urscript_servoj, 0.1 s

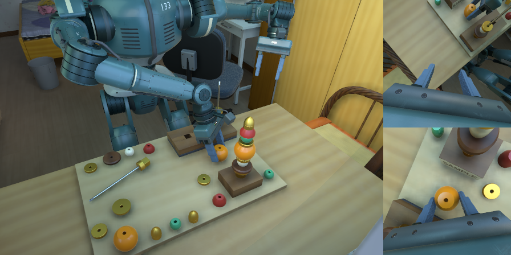R joints 94 3 -117 93 -107 52 60, 442 88 823, 27 22 -94, 63 -77 0, 55. L joints 125 111 -113 133 -81 83 -25, 306 357 969, 27 -32 -91, -77 -64 0, 59. Torso joints 363. Base. Camera 958 -255 1404, -71 34 -62, 44 90 0
servoj([1.6448, 0.0493, -2.0364, 1.6286, -1.8624, 0.8996, 1.0505]) # right
rq_move(128) # right
servoj([2.1816, 1.9343, -1.9693, 2.3220, -1.4178, 1.4479, -0.4342]) # left
rq_move(117) # left
set_torso([0.363])
set_base([0.000, 0.000, 0.0000])

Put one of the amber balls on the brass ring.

servoj([1.6594, 0.0547, -2.0248, 1.6388, -1.8475, 0.9107, 1.0455]) # right
rq_move(152) # right
